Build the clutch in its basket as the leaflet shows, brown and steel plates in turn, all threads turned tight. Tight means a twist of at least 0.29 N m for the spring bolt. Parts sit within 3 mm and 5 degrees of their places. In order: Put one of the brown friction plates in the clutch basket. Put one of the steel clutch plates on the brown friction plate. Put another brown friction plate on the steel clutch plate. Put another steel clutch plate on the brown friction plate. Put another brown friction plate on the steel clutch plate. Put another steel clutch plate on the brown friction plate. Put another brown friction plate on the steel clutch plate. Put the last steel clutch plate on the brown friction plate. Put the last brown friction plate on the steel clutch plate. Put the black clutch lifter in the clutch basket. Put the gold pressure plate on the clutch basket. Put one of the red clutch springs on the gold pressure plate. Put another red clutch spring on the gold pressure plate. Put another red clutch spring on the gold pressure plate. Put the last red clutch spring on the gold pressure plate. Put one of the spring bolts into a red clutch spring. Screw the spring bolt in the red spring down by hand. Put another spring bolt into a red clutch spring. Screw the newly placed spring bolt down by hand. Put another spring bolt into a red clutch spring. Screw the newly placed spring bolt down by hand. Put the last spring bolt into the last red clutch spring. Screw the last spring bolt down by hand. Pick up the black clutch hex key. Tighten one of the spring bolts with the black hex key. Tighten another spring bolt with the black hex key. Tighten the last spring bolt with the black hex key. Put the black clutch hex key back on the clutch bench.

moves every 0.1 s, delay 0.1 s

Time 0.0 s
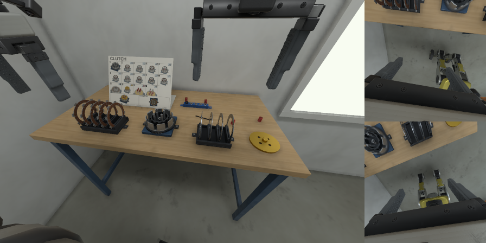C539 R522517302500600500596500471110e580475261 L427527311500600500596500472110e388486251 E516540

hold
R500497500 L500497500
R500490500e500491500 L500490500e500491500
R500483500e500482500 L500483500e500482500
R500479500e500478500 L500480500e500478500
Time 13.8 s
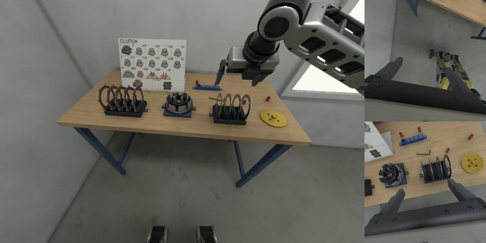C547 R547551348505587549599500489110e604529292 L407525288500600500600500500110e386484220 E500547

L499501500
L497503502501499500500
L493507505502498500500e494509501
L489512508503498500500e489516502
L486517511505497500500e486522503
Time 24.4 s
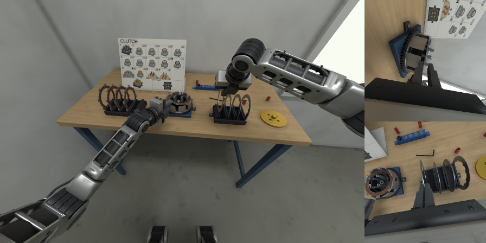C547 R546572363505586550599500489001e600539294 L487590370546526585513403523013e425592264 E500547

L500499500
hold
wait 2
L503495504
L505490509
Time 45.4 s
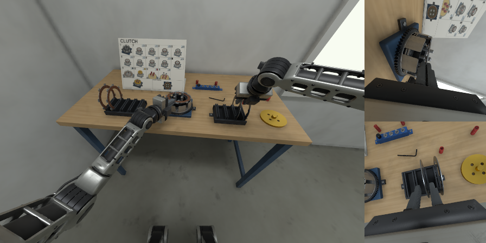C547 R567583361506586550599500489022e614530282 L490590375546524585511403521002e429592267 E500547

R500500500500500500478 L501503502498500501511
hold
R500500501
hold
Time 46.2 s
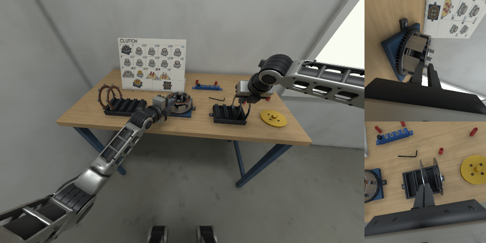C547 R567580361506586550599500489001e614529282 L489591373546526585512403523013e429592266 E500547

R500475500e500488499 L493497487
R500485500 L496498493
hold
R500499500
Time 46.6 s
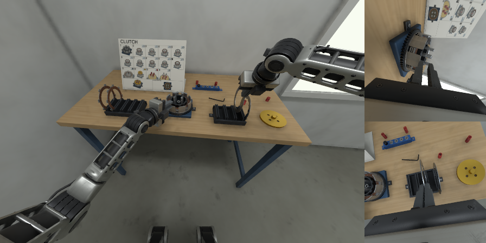C547 R567572361506586550599500489001e614526282 L487590369546526585512403523013e426593262 E500547

hold
R499498500501499499500 L498499498500500500509
R496494500504494494500 L490495487
R491489499507488489500 L480491477500500503500
R485487498509484485500 L466490478501502513500
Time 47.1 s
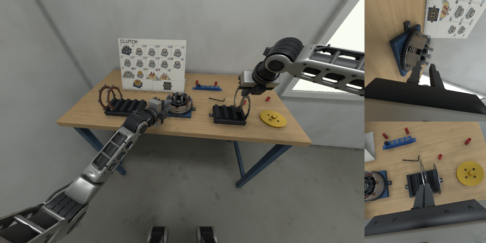C547 R565570361508584554600494495001e614525282 L484589366546526585513403523022e421593258 E500547

R480490500510482482500 L455490487502503524500
R474495502511481481500 L448491497502505531500
R470500503512480481500 L447492502501506532500
R466503504512480481500e484499516 L446492504501507531500e451454510
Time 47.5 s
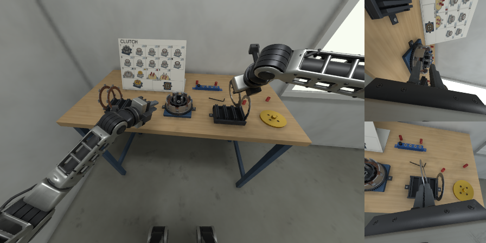C547 R558567361511574567594471516001e612524285 L468585361540537584542411519022e406585258 E500547

R463504505511481481500 L446492504500508531500
R460503507511481481500 L445492504499509531500
R458505507511481481500 L446492504498510531500
R458505508511481481500 L446492504498510530500
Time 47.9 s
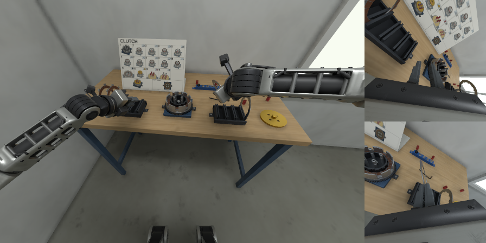C547 R542568363509558581574442534001e604524292 L445581362529553580579440512022e387565261 E500547

R458505509511481481500e473500518 L446491503497511530500e490481499
R459504509512480481500e473498516 L446492503496512529500e487472498
R460504509512480481500 L449494505496513528500
R463505509511481481500 L462498514497509520500
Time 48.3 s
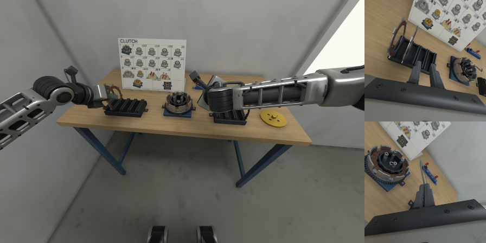C547 R524570367498542591543419539001e592525300 L422578364515566574598479499022e380552260 E500547

R465507509511481481500 L482506520497505511500
R469512509511480481500 L494506515499502505500
R472517508510481483500e482504507 L499502506
R474518507507488488500 L500500500
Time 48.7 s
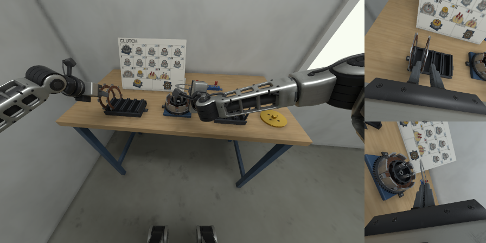C547 R509573371481530594507405532001e583526304 L411578370508571570599499490022e381549265 E500547

R477517506504494494500
R486511504
R495503501
hold
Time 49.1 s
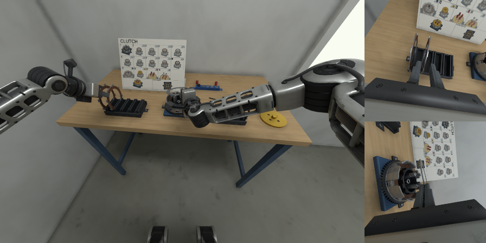C547 R500581374473526593492403525001e575530307 L411579370507571570599500490022e381550265 E500547

hold
R501509500
R500517500 L500501501
R500520499 L500505504
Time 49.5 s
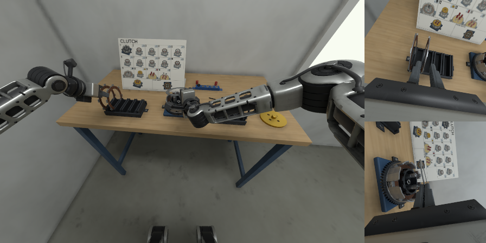C547 R500582374473526593493403525001e574531307 L411579370507571570599500490022e381550265 E500547

R500517500e493510501 L501509508500501500500
R500516500 L501511510
R500514500 L501510510
R500510501 L501506506
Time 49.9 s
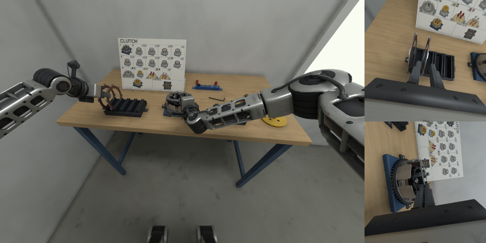C547 R500589374473525593493403524001e572536307 L411582374508571570599500489022e384552268 E500547

R499507501
hold
hold
R499503502498500499500 L499501501
R499503502498500499511 L499501501500500500478
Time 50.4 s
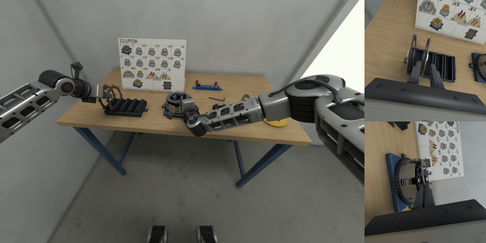C547 R500591373473524593494403523002e572537307 L412583375508571570599500489022e384552268 E500547

hold
hold
hold
R501500498 L500493500
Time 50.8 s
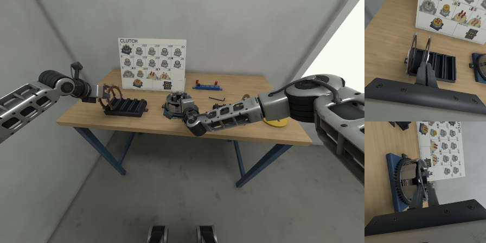C547 R499591374473525593493403525012e572537307 L412583375508571570599500489002e384552268 E500547

R503498492 L500482500
R504497486 L500474500
R505496484 L500472500
R503497488 L500479500
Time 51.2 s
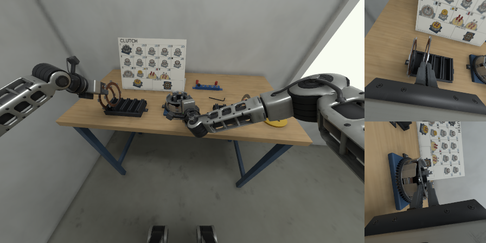C547 R500590371473526593493403525012e574537306 L412577374508571570599500489002e384550269 E500547

hold
hold
hold
hold
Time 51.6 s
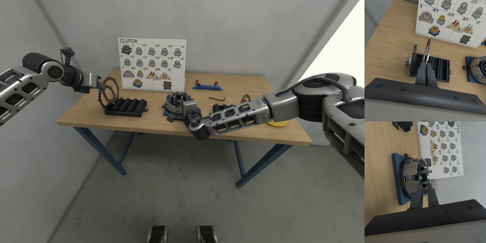C547 R501590368473526593493403525013e575536306 L411572374508571570599500489002e383549269 E500547

R507495485500500500509 L504494500500497492500
R515491472498501502500e519492495 L509489501500494482500
R525490472492505510500e529491491 L519488500500492476500
R533491482485510518500e538491486 L529493500499491474500
